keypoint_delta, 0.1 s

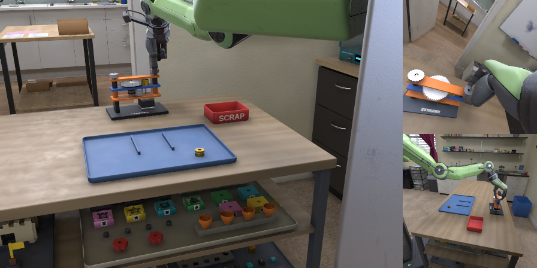R -139 255 1215, 0 100 0, -11 0 99, 12, tips 15 28 124, 15 65 125, 7 44 74, -10 40 66. Base. Camera 1245, 0 36 93, 100 1 0

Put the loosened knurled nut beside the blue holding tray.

R500499500498499511500500487t501514497i502486496m500500497r500499498 B500500500
